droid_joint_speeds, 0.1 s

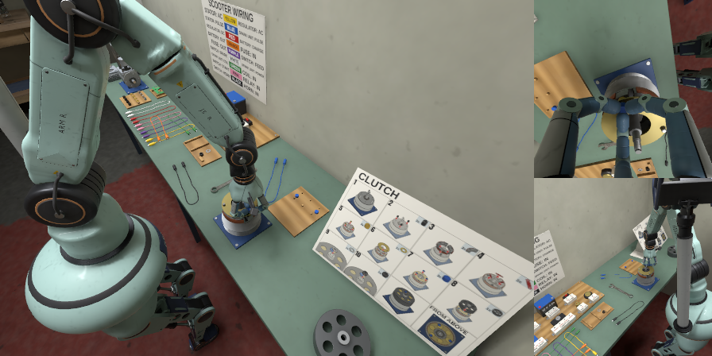R joints 23 18 129 7 27 -159, 329 -145 120, 1 0 -100, -63 77 0, 8, tips 0 -12 132, 10 6 132, -11 6 132. Torso joints 289. Base. Camera 109 -535 736, 41 55 -73, 79 -61 -2

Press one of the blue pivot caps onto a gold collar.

[0.00, 0.00, -0.01, -0.01, 0.00, 0.01, 1.00, 0.000, 0.000, 0.000, 0.000, 0.000, 0.000, 0.000, 0.000, 0.000, 0.000, 0.000, 0.000, 0.00]
